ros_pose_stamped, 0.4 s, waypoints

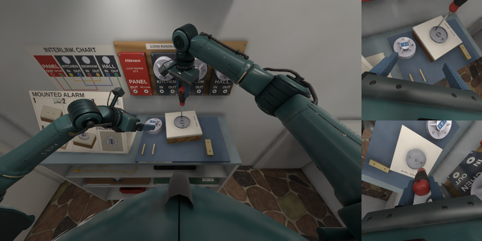R 570 -15 1064, 17 2 -99, 67 73 13, 32. L 463 155 994, 56 -42 -71, -59 -81 2, 105. Base. Head -1 45. Camera 111 -1 1351, 71 -1 -71, -1 -100 0
right_pose: {position: {x: 0.5701, y: -0.0147, z: 1.0644}, orientation: {x: 0.366, y: 0.927, z: 0.039, w: 0.074}}
right_gripper: {position: 0.0324}
left_pose: {position: {x: 0.4633, y: 0.1554, z: 0.9938}, orientation: {x: 0.880, y: -0.283, z: 0.360, w: 0.125}}
left_gripper: {position: 0.1049}
base: {forward: 0.0000, left: 0.0000, turn_left: 0.000}
head: {pan: -0.009, tilt: 0.785}

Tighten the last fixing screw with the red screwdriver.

right_pose: {position: {x: 0.5711, y: -0.0135, z: 1.0654}, orientation: {x: -0.100, y: 0.991, z: 0.002, w: 0.084}}
right_gripper: {position: 0.0000}
left_pose: {position: {x: 0.4631, y: 0.1553, z: 0.9938}, orientation: {x: 0.880, y: -0.283, z: 0.360, w: 0.125}}
base: {forward: -0.0001, left: -0.0001, turn_left: 0.000}
